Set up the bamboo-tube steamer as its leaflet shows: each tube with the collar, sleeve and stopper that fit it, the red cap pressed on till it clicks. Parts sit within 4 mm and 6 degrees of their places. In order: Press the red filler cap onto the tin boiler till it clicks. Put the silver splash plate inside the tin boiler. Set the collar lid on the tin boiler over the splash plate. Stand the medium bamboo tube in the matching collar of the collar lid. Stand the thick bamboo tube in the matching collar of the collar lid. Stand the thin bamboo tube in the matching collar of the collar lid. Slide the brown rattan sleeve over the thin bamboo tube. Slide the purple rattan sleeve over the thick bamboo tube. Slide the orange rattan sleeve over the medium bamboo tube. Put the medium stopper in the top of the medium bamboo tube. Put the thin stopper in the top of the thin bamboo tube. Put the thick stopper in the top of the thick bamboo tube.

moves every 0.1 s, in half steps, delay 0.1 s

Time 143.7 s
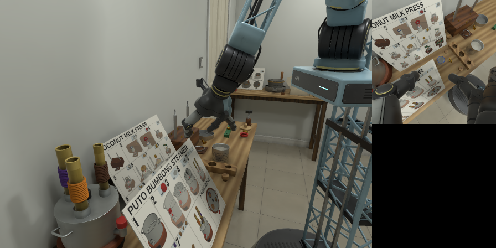C519 R517573438472584546586500551070t500452676i530625657m500545678r470625657e583409402

R568526587499510498500
R565530586499510498500
R559534578500510500500
R553540570500508500500
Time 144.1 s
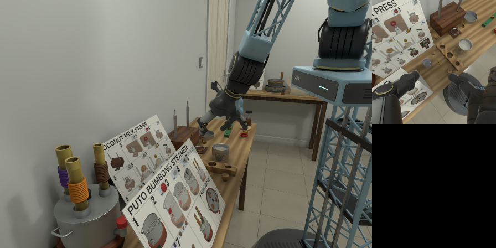C519 R530579456476585547589500545070t500452676i530625657m500545678r470625657e585416392

R546544558500508500500
R538546547499508498500
R530546540499506498500
R526550538500506500500
